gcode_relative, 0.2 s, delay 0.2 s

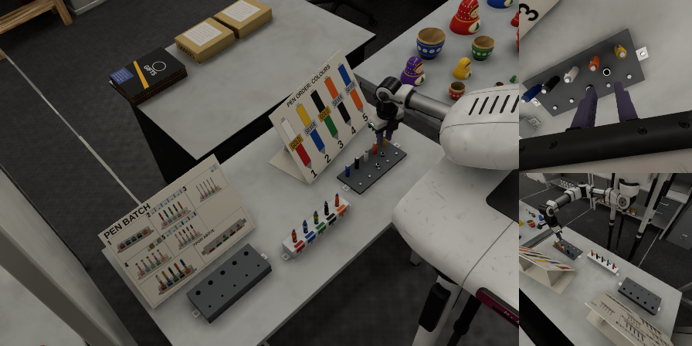R 636 -331 102, 0 0 -100, -23 -97 0, 27. Base. Camera -41 640 1362, 54 -35 -77, -66 -74 -13

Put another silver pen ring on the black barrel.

G91 G1 X0.0 Y0.0 Z0.0 A0.0 B0.0 C0.0 S27.1
